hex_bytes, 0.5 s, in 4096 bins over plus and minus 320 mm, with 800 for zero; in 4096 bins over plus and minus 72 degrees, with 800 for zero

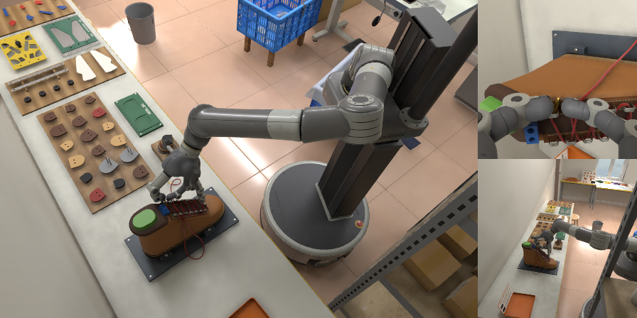R -174 933 489, -42 80 -43, 68 59 43, 8, tips 0 -17 158, 30 125 157, 0 14 160, -30 124 157. Base. Camera 1128, 4 82 57, 100 -5 0

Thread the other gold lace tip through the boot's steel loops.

8017FC8167FF800804FFF80081A8028008008008007E1801800800800800800800
